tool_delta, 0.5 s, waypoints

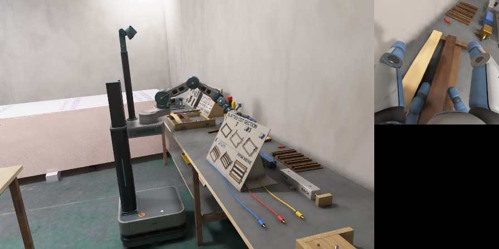R 363 538 1856, 44 62 -65, -88 44 -18, 125, tips 0 -93 157, 93 0 158, 0 51 157, -34 0 158. Base. Camera 597, -2 25 97, 100 7 0

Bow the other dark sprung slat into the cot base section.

R500500500500500500480t500500500i500500500m500481499r519500497
